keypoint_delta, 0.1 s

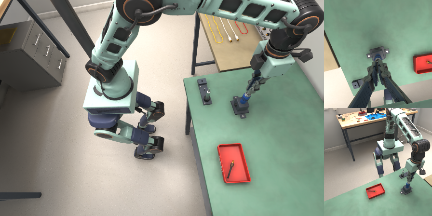R 279 542 347, 0 100 -1, 12 -1 -99, 4. Base. Camera 696, -9 88 46, 99 11 0

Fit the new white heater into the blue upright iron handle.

R499506501501500496500500505 B500500500
